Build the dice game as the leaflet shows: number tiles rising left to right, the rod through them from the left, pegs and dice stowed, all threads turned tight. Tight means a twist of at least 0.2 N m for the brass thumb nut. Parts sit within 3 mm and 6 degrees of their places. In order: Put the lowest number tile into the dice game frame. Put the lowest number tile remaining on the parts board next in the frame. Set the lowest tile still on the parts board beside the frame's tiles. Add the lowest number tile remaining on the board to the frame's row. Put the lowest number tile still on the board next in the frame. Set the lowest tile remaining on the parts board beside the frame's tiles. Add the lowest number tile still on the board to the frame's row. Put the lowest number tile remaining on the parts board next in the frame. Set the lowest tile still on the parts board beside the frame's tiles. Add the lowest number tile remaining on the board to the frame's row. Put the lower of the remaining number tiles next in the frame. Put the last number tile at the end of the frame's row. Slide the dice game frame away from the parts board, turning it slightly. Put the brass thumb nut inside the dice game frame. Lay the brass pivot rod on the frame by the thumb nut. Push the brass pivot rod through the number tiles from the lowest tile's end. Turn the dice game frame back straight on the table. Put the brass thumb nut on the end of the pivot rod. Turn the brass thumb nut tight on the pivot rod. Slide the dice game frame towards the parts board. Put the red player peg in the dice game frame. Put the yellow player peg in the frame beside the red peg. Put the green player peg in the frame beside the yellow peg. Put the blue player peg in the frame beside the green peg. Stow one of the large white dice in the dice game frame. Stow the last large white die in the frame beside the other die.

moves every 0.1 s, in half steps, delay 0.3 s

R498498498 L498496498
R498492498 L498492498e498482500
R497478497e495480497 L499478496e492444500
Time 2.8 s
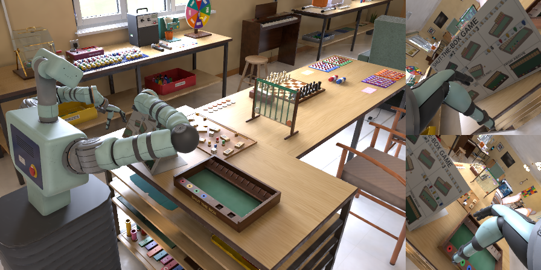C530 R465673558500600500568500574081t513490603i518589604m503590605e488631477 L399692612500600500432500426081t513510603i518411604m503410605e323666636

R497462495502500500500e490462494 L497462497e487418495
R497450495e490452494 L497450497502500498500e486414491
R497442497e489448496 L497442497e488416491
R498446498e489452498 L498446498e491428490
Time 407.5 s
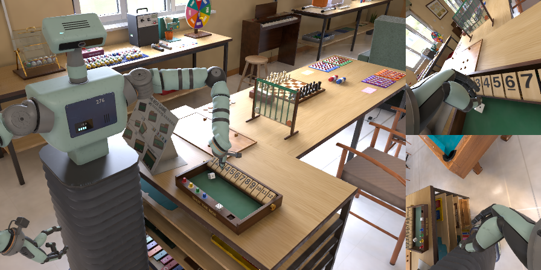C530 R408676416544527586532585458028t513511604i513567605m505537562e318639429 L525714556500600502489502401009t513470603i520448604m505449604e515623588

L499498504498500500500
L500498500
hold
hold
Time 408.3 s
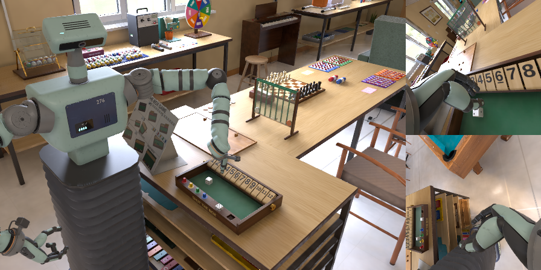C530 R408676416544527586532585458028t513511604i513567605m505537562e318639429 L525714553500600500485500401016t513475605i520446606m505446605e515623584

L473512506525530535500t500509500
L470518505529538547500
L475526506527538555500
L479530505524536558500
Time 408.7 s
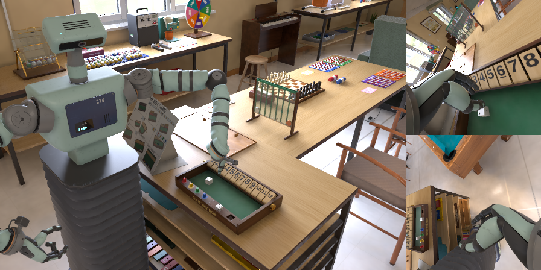C530 R408676416544527586532585457028t513511604i513567605m505537562e318639429 L521715554488599509475506403027t513480605i520441606m505441605e516624582

L486538503519534557500
L492542502516528550500
L497538503509516529500
L498530502
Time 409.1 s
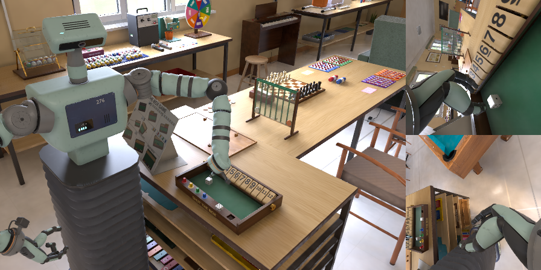C530 R408676416544527586532585458028t513511604i513567605m505537562e318639429 L515722555456582536445507417034t513484605i520437606m505437605e516629569

L498516502
L498504502498500500500
hold
hold
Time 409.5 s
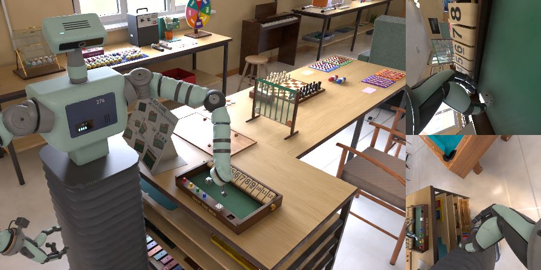C530 R408676416544527586532585458028t513511604i513567605m505537562e318639429 L514729556445570545437500423034t513484605i520437606m505437605e514637561

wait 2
L494506508500502500500
L486516511
L483518514500504498500
L485514514
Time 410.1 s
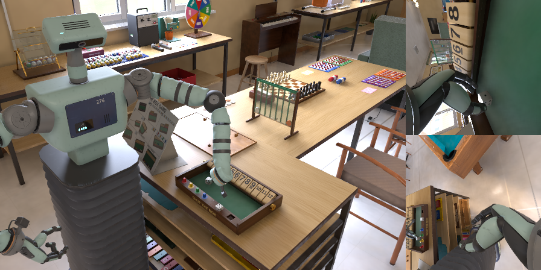C530 R408676416544527586532585458028t513511604i513567605m505537562e318639429 L514730556445571545437500423034t513484605i520437606m505437605e513638561

L492506508
hold
hold
Lt500496500i500504500m500502500
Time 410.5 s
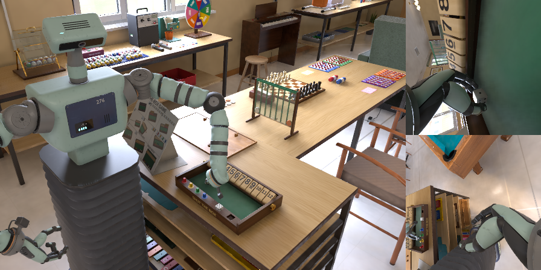C530 R408676416544527586532585458028t513511604i513567605m505537562e318639429 L511733558447571546435500424034t513484605i520437606m505437605e513640562

Lt500494500i500506500m500505500
Lt500494500i500506500
Lt500495500i500506500m500505500
Lt500495500m500505500
Lt500499499i500502499m501500500
